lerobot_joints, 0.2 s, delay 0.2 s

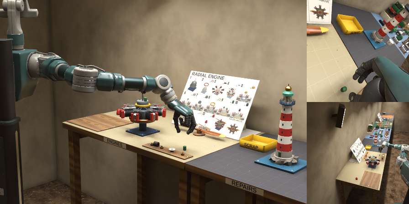R joints 92 133 -98 82 -117 57 -132, 46 -794 888, -1 1 -100, 1 -100 -1, 27, tips 14 25 124, 23 68 125, 6 68 125, -10 40 66, -21 39 60. Torso joints 636. Base. Camera -1795 -1160 1433, 94 26 -22, 26 -96 0
{"j1.pos": 92.1, "j2.pos": 132.6, "j3.pos": -98.1, "j4.pos": 82.0, "j5.pos": -117.5, "j6.pos": 56.6, "j7.pos": -131.6, "grip.pos": 29, "thumb_x.pos": 14.5, "thumb_y.pos": 25.5, "thumb_z.pos": 124.4, "index_x.pos": 23.4, "index_y.pos": 67.8, "index_z.pos": 125.5, "middle_x.pos": 6.0, "middle_y.pos": 68.1, "middle_z.pos": 125.4, "ring_x.pos": -9.5, "ring_y.pos": 40.2, "ring_z.pos": 65.7, "little_x.pos": -21.4, "little_y.pos": 39.2, "little_z.pos": 59.6, "t1.pos": 636.3, "forward.pos": 0.0, "left.pos": 0.0, "turn_left.pos": 0.0}

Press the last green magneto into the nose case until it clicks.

{"j1.pos": 94.3, "j2.pos": 132.1, "j3.pos": -99.6, "j4.pos": 80.4, "j5.pos": -118.9, "j6.pos": 56.4, "j7.pos": -131.8, "grip.pos": 29, "thumb_x.pos": 14.6, "thumb_y.pos": 25.0, "thumb_z.pos": 124.4, "index_x.pos": 23.3, "index_y.pos": 67.8, "index_z.pos": 125.5, "middle_x.pos": 6.0, "middle_y.pos": 68.4, "middle_z.pos": 125.4, "ring_x.pos": -9.5, "ring_y.pos": 40.4, "ring_z.pos": 65.7, "little_x.pos": -21.3, "little_y.pos": 39.2, "little_z.pos": 59.6, "t1.pos": 642.1, "forward.pos": -0.1, "left.pos": -0.2, "turn_left.pos": 0.0}
